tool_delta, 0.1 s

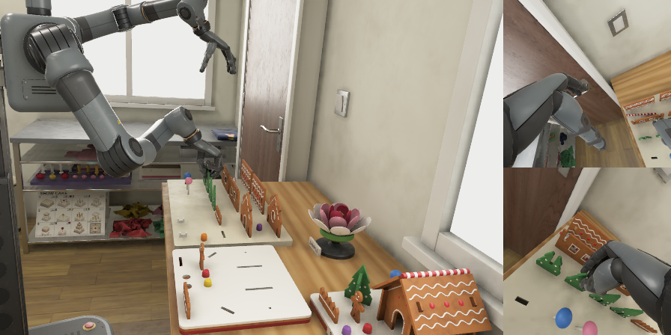R -119 435 1329, 0 100 1, 97 0 23, 9, tips 16 35 124, 25 60 125, 6 61 124, -13 40 66. L -115 84 1462, 0 100 0, -89 0 -47, 96, tips 17 13 122, 29 -106 123, 6 -107 125, -18 -107 121. Base. Camera 513, 2 29 96, 100 -8 0

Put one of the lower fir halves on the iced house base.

R500499505500500500491t500506500i499494500m500495500r500501499 L500500500
